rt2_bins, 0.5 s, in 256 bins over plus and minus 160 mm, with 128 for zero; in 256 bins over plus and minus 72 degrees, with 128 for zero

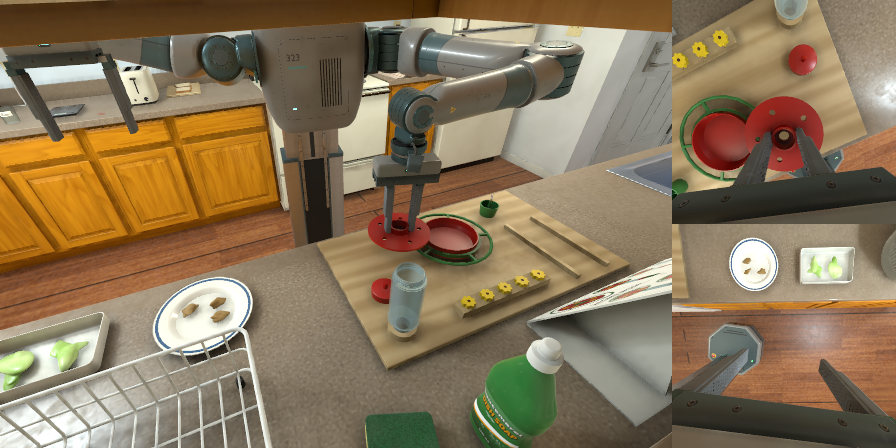R 353 -488 316, 0 0 -100, 0 -100 0, 128. L 521 109 85, 0 0 -100, -14 -99 0, 43. Base. Camera 1059 -147 519, -79 16 -59, 22 98 -3

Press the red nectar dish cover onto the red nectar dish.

0 128 128 128 128 128 128 0 133 197 127 128 128 127 189 128 128 128
